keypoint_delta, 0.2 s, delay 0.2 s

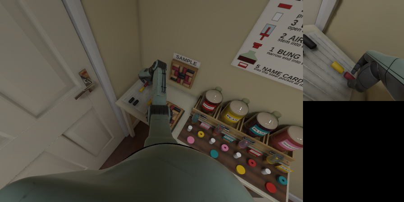R -42 761 710, 9 99 14, -83 0 56, 10, tips 20 35 149, 21 77 150, 8 52 89, -13 49 79. Base. Head 21 55. Camera 802, 0 82 57, 100 0 0

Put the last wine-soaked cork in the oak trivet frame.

R500511500496499503504499498t500500500i500500500m500500500r500500500 B500500500
